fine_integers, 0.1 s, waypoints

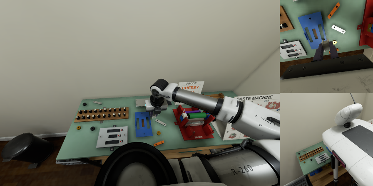R 534 -114 152, 1 0 -100, 2 -100 0, 20. Base. Camera 249 -6 656, 68 -5 -73, -8 -100 0
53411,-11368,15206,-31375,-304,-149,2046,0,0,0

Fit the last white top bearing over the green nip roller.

53404,-20359,16553,-31396,-585,-251,1144,3,62,1
